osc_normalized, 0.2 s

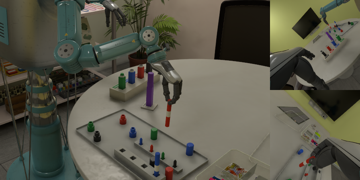R 99 -721 196, 0 -1 -100, -12 -99 1, 7, tips 15 36 124, 21 58 126, 4 57 125. L 479 -11 234, 1 -26 -97, -4 97 -26, 96, tips 15 12 123, 21 -106 124, 4 -106 125. Base. Camera -721 -1360 747, 64 63 -45, 71 -70 2

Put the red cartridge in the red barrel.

[0.332, 0.103, 0.048, -0.003, 0.009, 0.190, 1.00, 0.000, 0.000, 0.000, 0.000, 0.000, 0.000, 0.000, 0.000, 0.000, 0.000, 0.000, 0.000, 0.000, 0.000, 0.000, -1.00, 0.000, 0.000, 0.000, 0.000, 0.000, 0.000, 0.000, 0.000, 0.000, 0.000, 0.000, 0.000]
